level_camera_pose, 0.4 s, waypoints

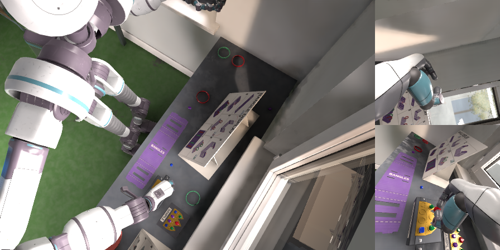R -117 1352 77, 0 100 0, 83 0 56, 2, tips 24 41 134, 27 71 136, 9 55 85. L 89 987 764, 18 -34 -92, -98 -13 -14, 12, tips 24 -36 133, 26 -81 135, 9 -54 93. Camera 1420, -1 96 28, 100 1 0
R471838269500600500583500556002t500500500i500500500m500500500 L522747441518466408402487486012t500500500i500500500m500500500

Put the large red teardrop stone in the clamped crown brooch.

R469838267500600500585500553001t500502499i500498499m500500499 L522747441518466408402487486011t500501500m501500500
